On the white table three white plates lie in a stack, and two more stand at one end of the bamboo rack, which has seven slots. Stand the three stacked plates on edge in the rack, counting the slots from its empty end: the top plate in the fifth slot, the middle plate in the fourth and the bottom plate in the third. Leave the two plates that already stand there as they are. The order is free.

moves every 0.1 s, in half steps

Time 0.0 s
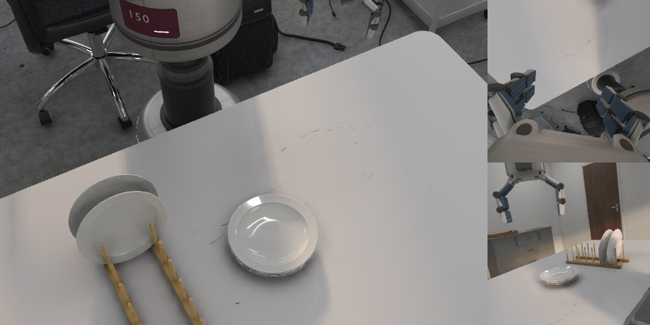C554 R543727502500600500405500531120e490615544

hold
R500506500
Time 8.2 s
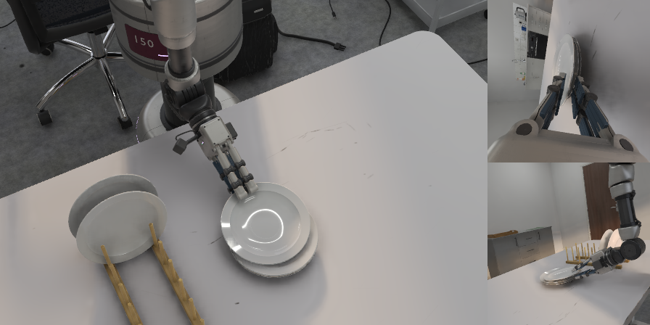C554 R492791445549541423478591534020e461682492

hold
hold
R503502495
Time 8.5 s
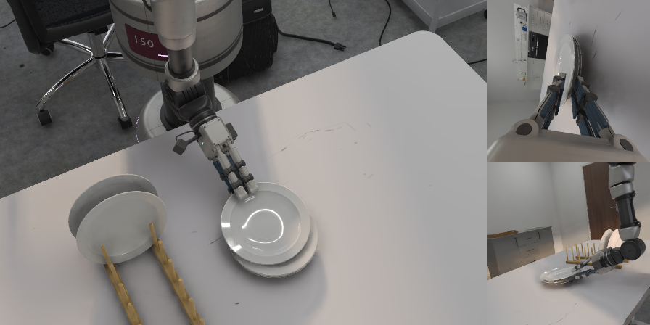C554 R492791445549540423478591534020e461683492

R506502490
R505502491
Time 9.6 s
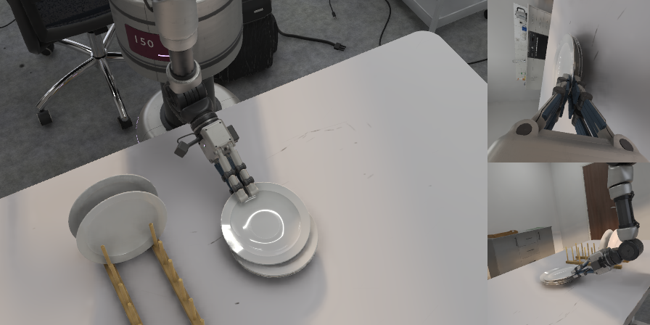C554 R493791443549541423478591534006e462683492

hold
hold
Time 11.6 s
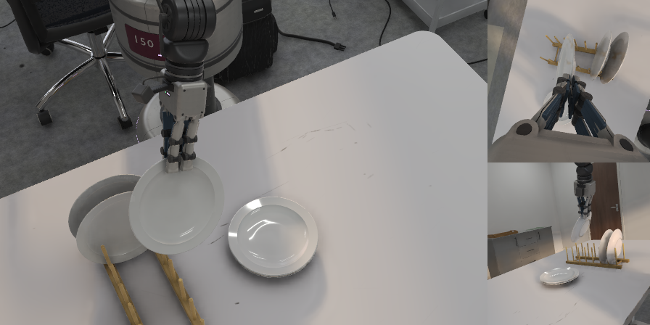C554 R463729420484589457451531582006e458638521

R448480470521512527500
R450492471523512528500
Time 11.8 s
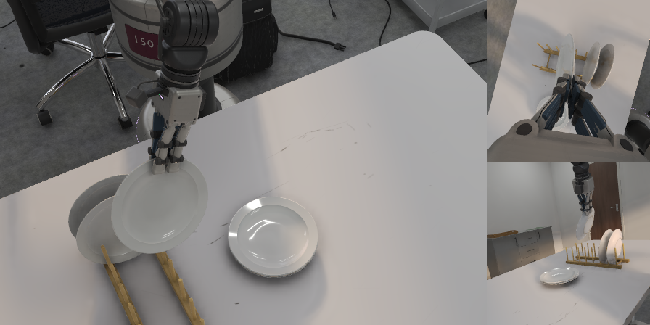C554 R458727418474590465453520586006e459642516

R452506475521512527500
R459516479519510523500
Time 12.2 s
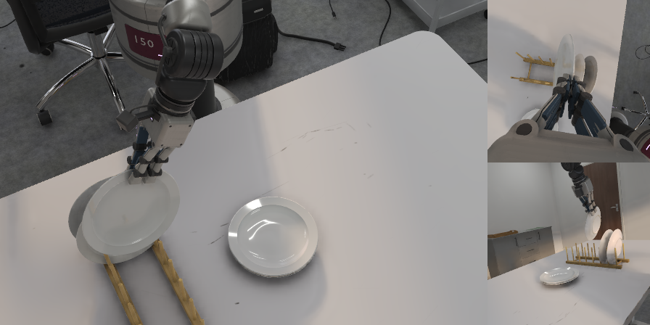C554 R449728414459589480457501590006e461656505

R485512493505504508500
R492506498501502506500
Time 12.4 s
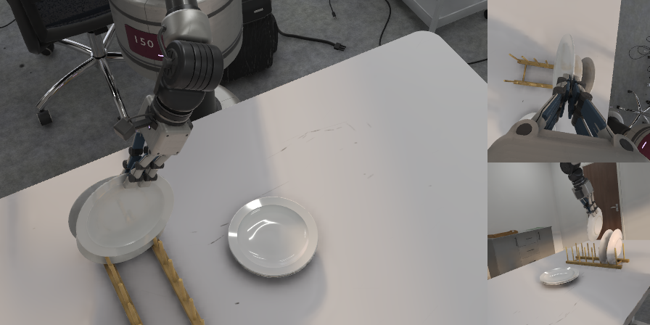C554 R447730413455588485460496591006e461660502

R497500501501500503500
R500500500
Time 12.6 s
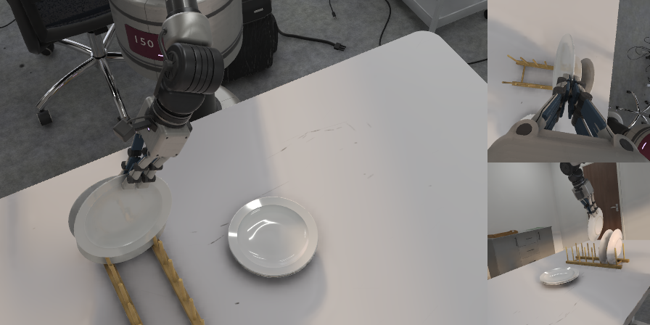C554 R446731413454588485460495591006e461660502

hold
hold
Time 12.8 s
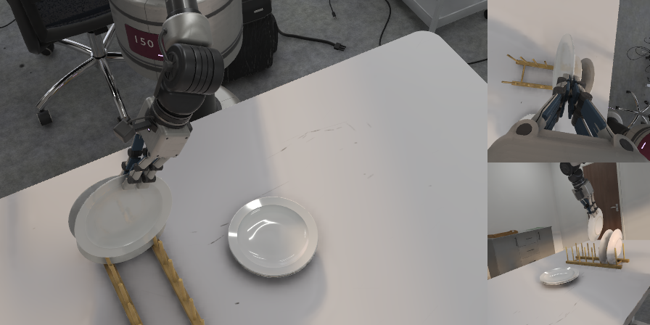C554 R446731412455588485460495591006e461660502

hold
hold
R503524495507506507500
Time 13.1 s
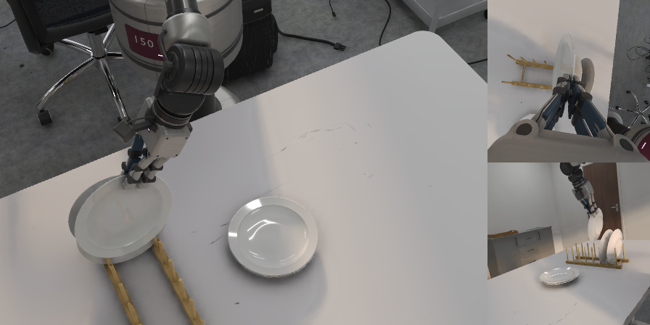C554 R446731412455588485460495591006e461660502

R505548491514510511500
R507572488519512512500
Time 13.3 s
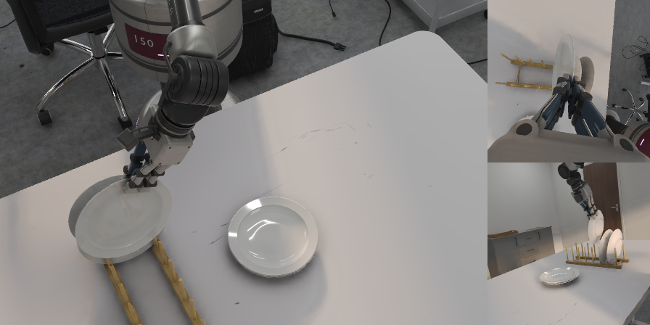C554 R447736412451587492463488592006e463670497

R505580491
R502588497499502502500
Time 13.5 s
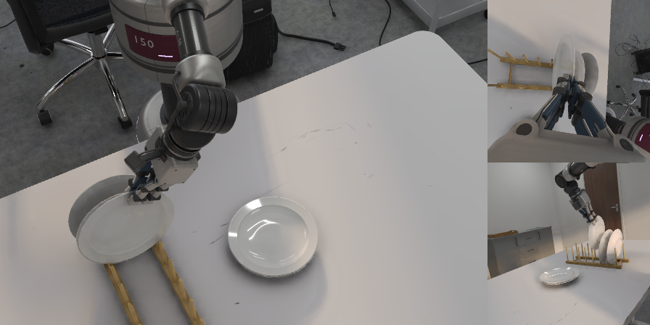C554 R447744411449586498467483593006e464682493

R501578498494500499500
R502562501492500498500
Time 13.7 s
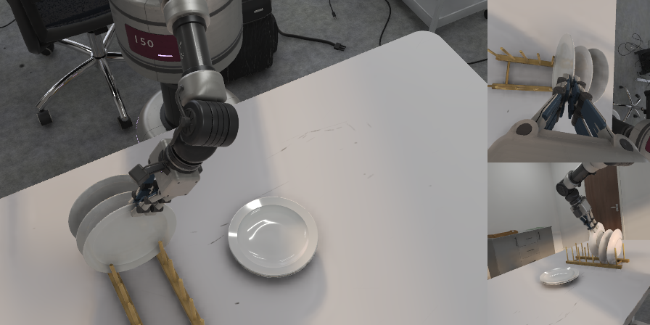C554 R448751411449586496466484593006e464683493

R498542503493500496500
R497524505493500496500
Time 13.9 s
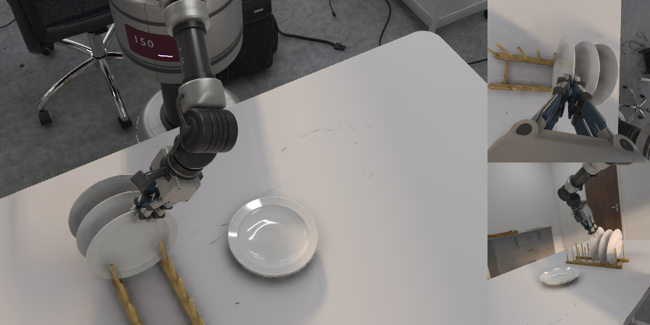C554 R447758411450586494466487593006e464682493

R498508503
hold
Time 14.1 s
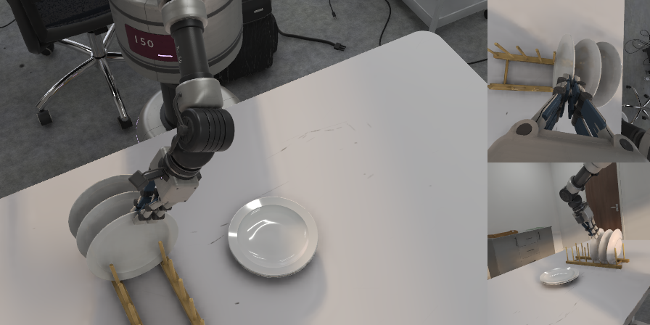C554 R447759411451587493466489594006e464680493

hold
hold
hold
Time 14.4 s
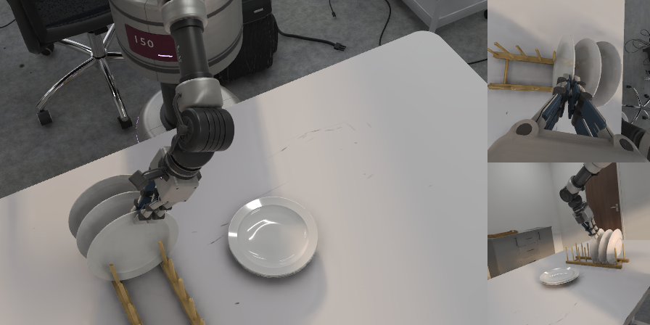C554 R447759411451587493466489594006e464680493

R500498500500500500512
hold
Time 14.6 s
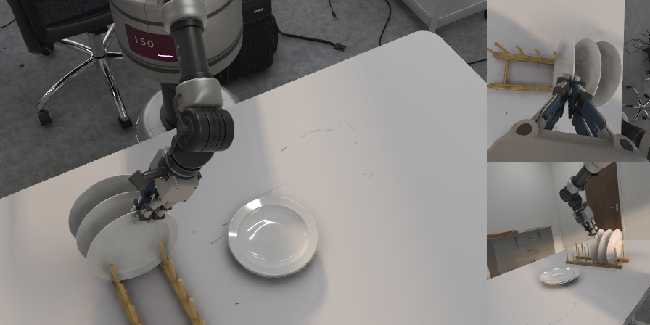C554 R447759411451587493466489594008e464680493

R500500500
hold
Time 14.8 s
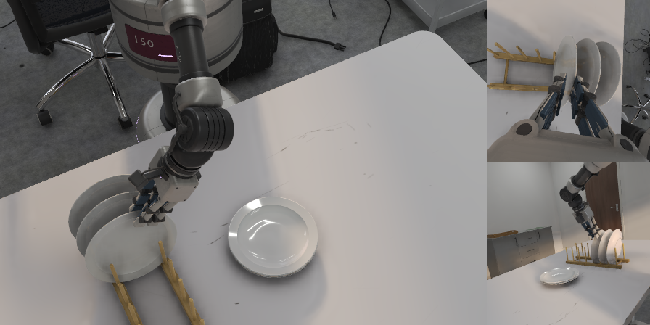C554 R447759411451587493466489594017e463680493

hold
hold
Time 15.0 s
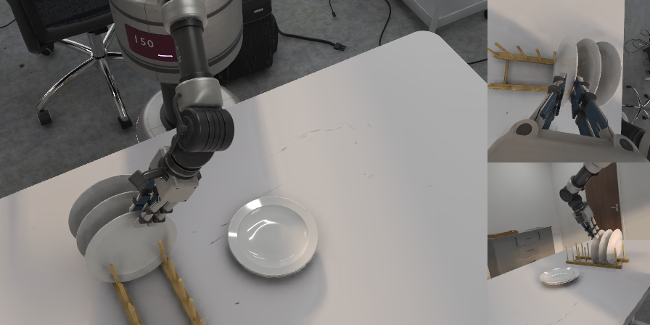C554 R447759411451587493466489594018e463680493

R515474502
R534452507498498499500
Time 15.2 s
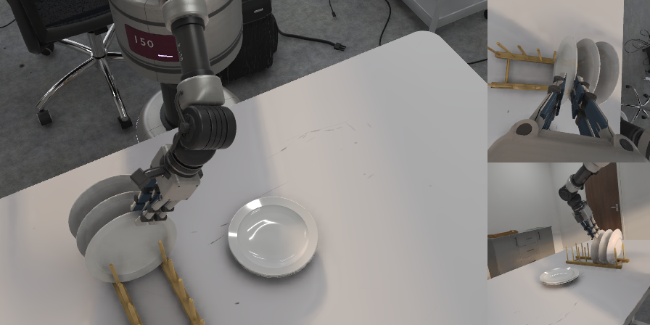C554 R449756411451587492466489594018e464679494

R561452519492494490500
R577478531488490481500
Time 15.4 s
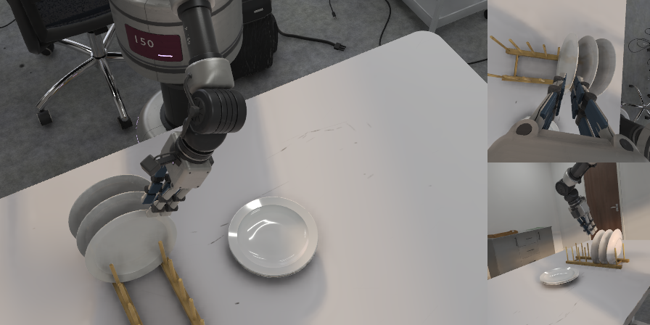C554 R456752414455589488463494593018e466673496

R578510541486488473500
R568538546486486470500
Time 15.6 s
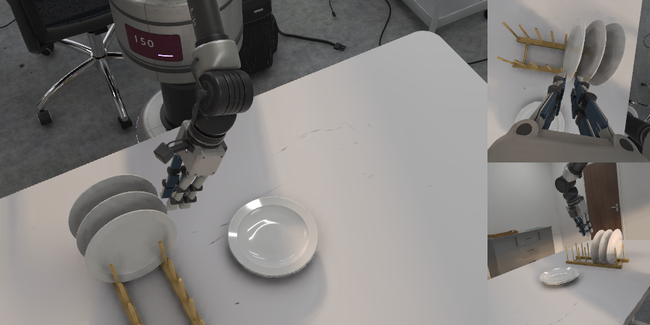C554 R464753418465592482459503591018e467663501

R560558551484486469500
R555564552482486468500
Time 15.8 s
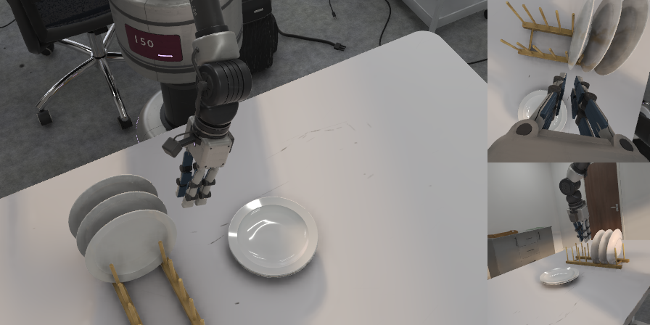C554 R470760423476593474455513588018e467657506

R551566555482486468500
R548568555483484466500
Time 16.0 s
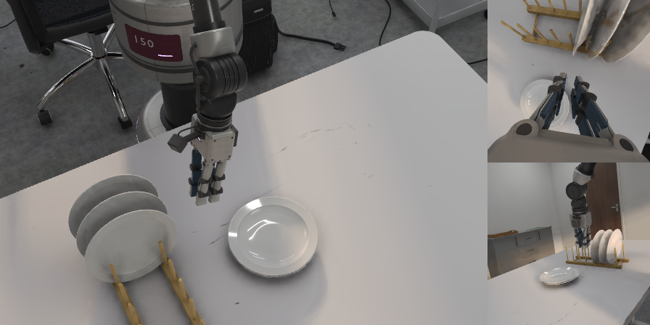C554 R475767429488594467453524585018e467652509

R548566555485484467500
R546564552485486467500
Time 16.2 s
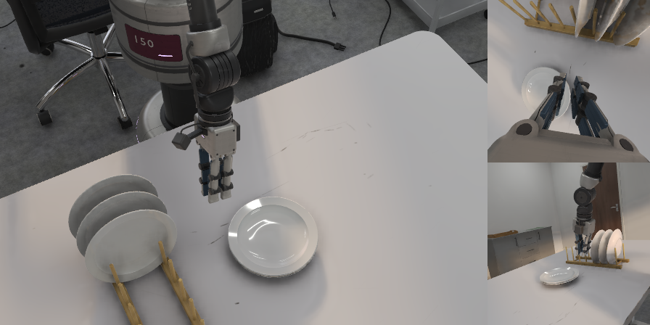C554 R480773434500592461451534580018e466651510

R544564551487486468500
R541560548488486469500
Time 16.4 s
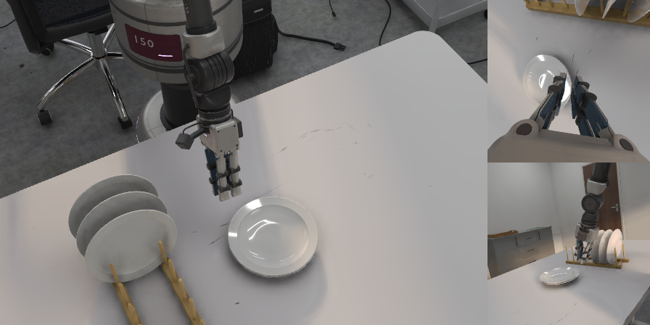C554 R485779439512589457452543576018e466651509

R538554542489488472500
R532546536491490476500
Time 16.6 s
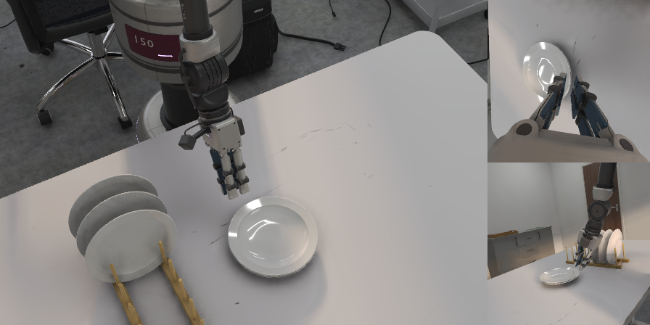C554 R488784443522586454453551572018e465654507

R523532524494492482500
R515522514497494489500
